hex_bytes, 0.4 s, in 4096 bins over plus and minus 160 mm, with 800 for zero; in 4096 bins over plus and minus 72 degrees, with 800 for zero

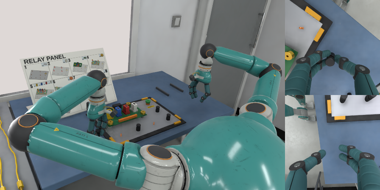R 317 505 997, 0 100 0, -58 0 81, 30, tips 0 -24 146, 12 23 147, -12 23 146. L -136 566 737, 0 100 2, -40 2 -92, 7, tips 0 11 144, 12 -12 146, -12 -13 146. Base. Camera 623, 4 46 89, 100 -8 0

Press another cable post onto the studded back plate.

800800800800800800C34800800800800800800800800800A4A4967B0800800800FFF800800800800800800800800800800800800
